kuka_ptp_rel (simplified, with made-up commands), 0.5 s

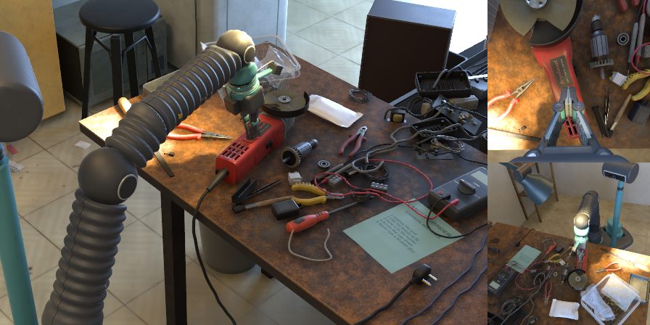R joints -55 17 64 -2 84 9, 403 481 81, 18 19 -97, 72 -69 0, 0. Torso joints 152. Camera 411 -1012 1095, -1 80 -59, 100 4 2

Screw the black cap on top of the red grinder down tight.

PTP_REL {A1 -2.95, A2 3.25, A3 -4.80, A4 -8.63, A5 7.59, A6 42.47}
